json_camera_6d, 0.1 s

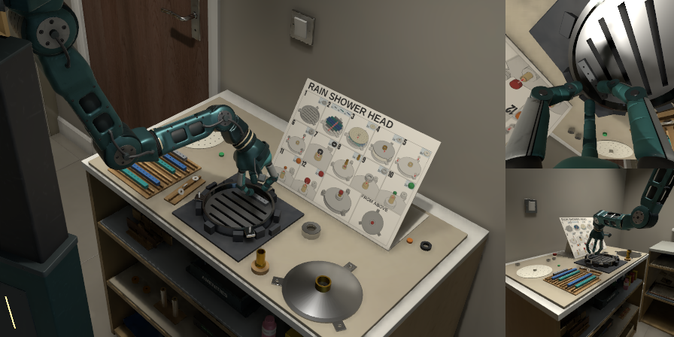R 10 45 1739, 10 69 72, -96 -11 25, 27, tips 0 -21 152, 19 11 153, -20 11 153. Base. Camera 1171, 3 -79 -61
{"arm": {"position": [0.010, 0.045, 1.739], "rotation": [-0.251, 0.715, -0.652, -0.963, -0.114, 0.245], "gripper": 0.027, "thumb": [0.000, -0.021, 0.152], "index": [0.019, 0.011, 0.153], "middle": [-0.020, 0.011, 0.153]}, "base": [0.000, 0.000, 0.000]}

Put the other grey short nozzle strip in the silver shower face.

{"arm": {"position": [0.001, 0.035, 1.741], "rotation": [-0.252, 0.710, -0.658, -0.963, -0.116, 0.243], "gripper": 0.029, "thumb": [0.000, -0.023, 0.152], "index": [0.019, 0.011, 0.153], "middle": [-0.019, 0.012, 0.153]}, "base": [0.000, 0.000, 0.000]}
